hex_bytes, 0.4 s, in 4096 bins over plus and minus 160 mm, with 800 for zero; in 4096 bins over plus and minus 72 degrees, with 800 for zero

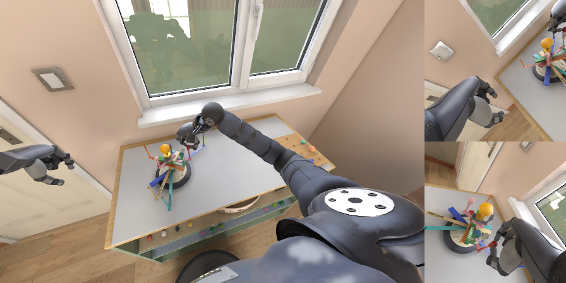R -102 450 404, -2 100 1, -89 -2 46, 7, tips 19 31 107, 19 60 108, 7 45 63, -10 43 56, -22 42 51. L -423 354 216, 0 100 2, 11 2 -99, 20, tips 15 -22 125, 15 -72 126, 6 -43 74, -10 -40 66, -21 -39 60. Base. Head -26 46. Camera 624, 0 72 70, 100 0 0

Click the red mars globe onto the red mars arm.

7FF80579B800800800F8F7E78428008027CA8047F37F08928027D68838047E585E800800800800800800CA0800800800800800800800800800800800800800800800800800800800800
